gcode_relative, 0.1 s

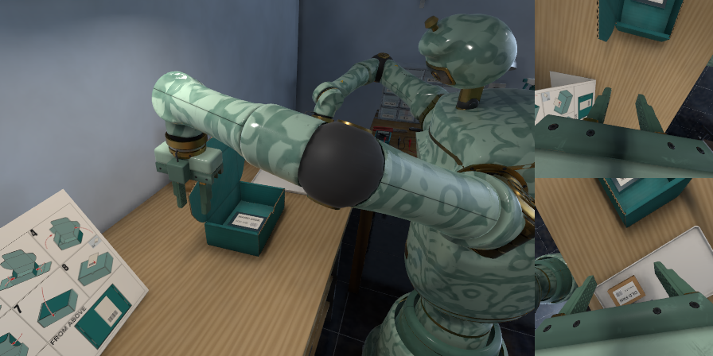R 455 -168 112, 14 32 -94, 94 -34 2, 96. L 606 272 223, 7 -5 -100, -100 3 -7, 42. Base. Camera 310 728 576, 26 -83 -49, -95 -30 -1

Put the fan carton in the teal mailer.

T1 G91 G1 X-8.6 Y-11.7 Z-1.7 A0.1 B0.0 C4.6 S96.2
